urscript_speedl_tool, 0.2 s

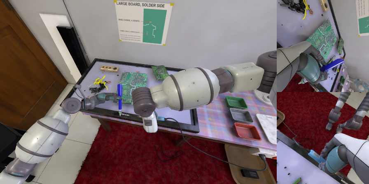R 86 586 271, 22 77 61, -1 62 -78, 13, tips 20 42 153, 30 74 154, 7 76 155. L -122 551 394, 100 2 3, 4 -71 -71, 23, tips 21 -37 153, 30 -83 154, 6 -78 155. Base. Head 0 52. Camera 1315, 0 78 62, 100 0 0

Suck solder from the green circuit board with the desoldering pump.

speedl(in_tool([-0.018, -0.195, 0.117, -0.01, 0.06, -0.04]), a=5) # right
rq_move(255) # right
set_thumb([0.000, 0.000, 0.000]) # right
set_index([0.000, 0.000, 0.000]) # right
set_middle([0.000, 0.000, 0.000]) # right
speedl(in_tool([0.160, -0.126, 0.019, 0.01, 0.01, 0.64]), a=5) # left
rq_move(238) # left
set_thumb([0.000, 0.000, 0.000]) # left
set_index([0.000, 0.000, 0.000]) # left
set_middle([0.000, 0.000, 0.000]) # left
set_base([0.000, 0.000, 0.00])
set_head([0.00, 0.00])
